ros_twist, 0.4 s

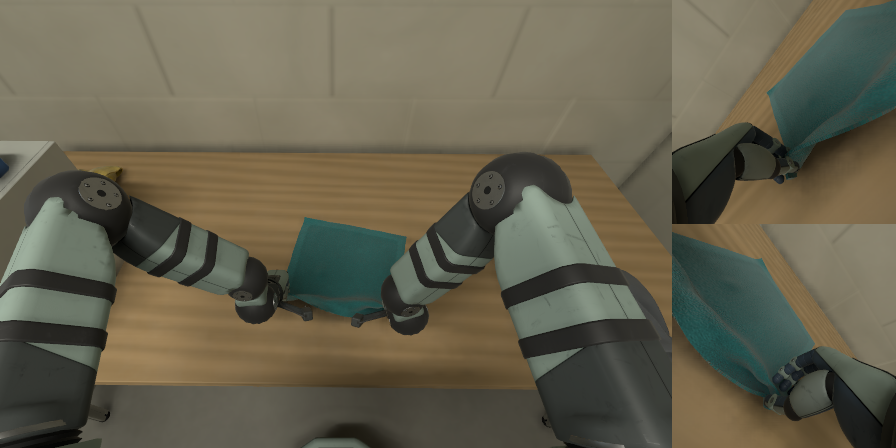R 455 -120 26, 0 -1 -100, 100 -10 0, 14, tips 12 25 105, 18 52 105, 3 52 105, -11 52 102. L 473 122 33, 1 -1 -100, -100 1 -1, 0, tips 14 -38 105, 19 -46 107, 3 -41 105, -10 -38 102. Base. Head 0 50. Camera 132 0 716, 64 0 -77, 0 -100 0

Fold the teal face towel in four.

right_twist: {linear: {x: -0.020, y: -0.005, z: 0.003}, angular: {x: 0.00, y: 0.01, z: -0.06}}
right_gripper: {position: 0.022}
right_thumb: {thumb_x: 0.000, thumb_y: -0.006, thumb_z: -0.001}
right_index: {index_x: -0.001, index_y: 0.009, index_z: -0.001}
right_middle: {middle_x: 0.000, middle_y: 0.006, middle_z: 0.000}
right_ring: {ring_x: 0.000, ring_y: 0.009, ring_z: 0.000}
left_twist: {linear: {x: 0.000, y: 0.000, z: 0.000}, angular: {x: 0.00, y: 0.00, z: 0.00}}
left_gripper: {position: 0.000}
left_thumb: {thumb_x: 0.000, thumb_y: 0.000, thumb_z: 0.000}
left_index: {index_x: 0.000, index_y: 0.000, index_z: 0.000}
left_middle: {middle_x: 0.000, middle_y: 0.000, middle_z: 0.000}
left_ring: {ring_x: 0.000, ring_y: 0.000, ring_z: 0.000}
cmd_vel: {linear: {x: 0.000, y: 0.000}, angular: {z: 0.000}}
head: {pan: 0.00, tilt: 0.00}
